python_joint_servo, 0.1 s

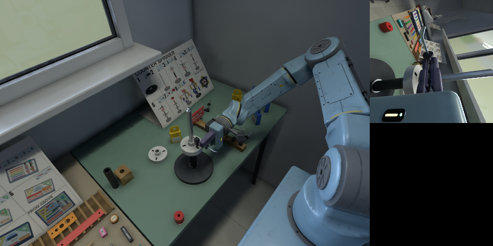R joints 67 82 51 115 9 62 -68, 440 -6 190, 1 100 -1, 0 1 100, 2. Torso joints 574. Base. Camera 126 354 738, 54 -49 -69, -73 -68 -8
arm.servo_j([1.168, 1.430, 0.887, 2.008, 0.154, 1.091, -1.180])
arm.gripper.move(0.002)
torso.move(0.574)
base.move(0.000, 0.000, 0.000)

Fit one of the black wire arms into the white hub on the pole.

arm.servo_j([1.165, 1.451, 0.879, 1.992, 0.138, 1.104, -1.189])
arm.gripper.move(0.000)
